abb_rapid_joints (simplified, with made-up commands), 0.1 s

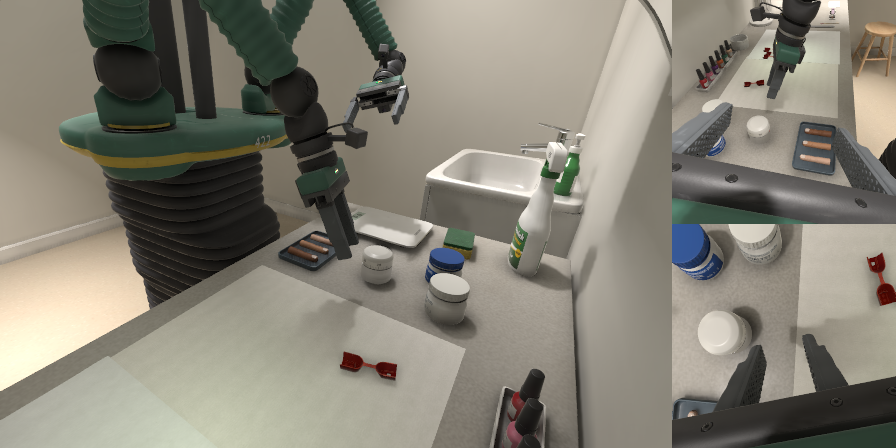R joints 36 42 46 122 95 -23 64, 518 -160 106, 36 7 -93, 21 -98 0, 42. L joints 24 23 1 122 63 73 18, 433 112 280, 15 -86 -48, -97 -3 -26, 110. Torso joints 618. Camera 730 -629 379, -41 81 -41, 88 47 4
T_ROB_R: MoveAbsJ [36.2,42.2,46.2,122.3,94.8,-23.3,63.9], v10, fine, tool0;
T_ROB_R: g_MoveTo 41.9;
T_ROB_L: MoveAbsJ [24.1,22.7,1.0,122.4,62.7,73.4,18.3], v10, fine, tool0;
T_ROB_L: g_MoveTo 110.0;
Set_torso [618.0];

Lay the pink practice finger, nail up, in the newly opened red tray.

T_ROB_R: MoveAbsJ [30.8,38.7,46.6,130.7,79.6,-25.4,90.4], v400, fine, tool0;
T_ROB_L: MoveAbsJ [24.1,22.8,1.0,122.4,62.8,73.2,18.3], v20, fine, tool0;
